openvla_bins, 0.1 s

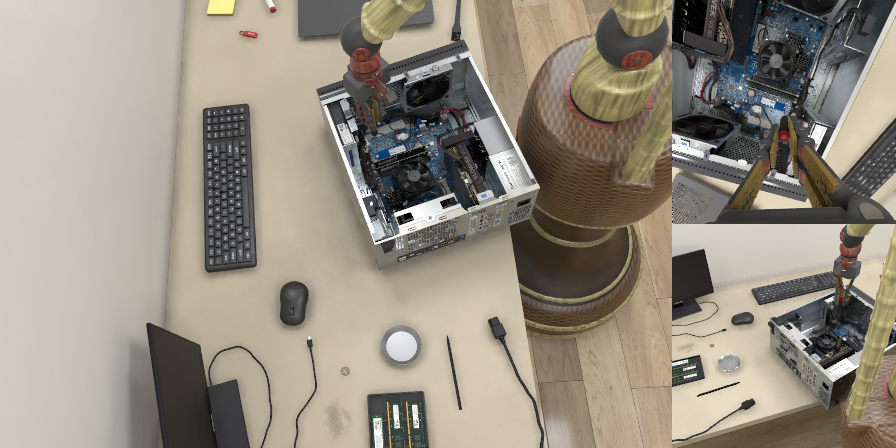R 84 -244 1586, 12 41 90, -77 61 -17, 14. Camera 1541, -12 -41 -90

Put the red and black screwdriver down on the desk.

128 128 129 123 111 89 0
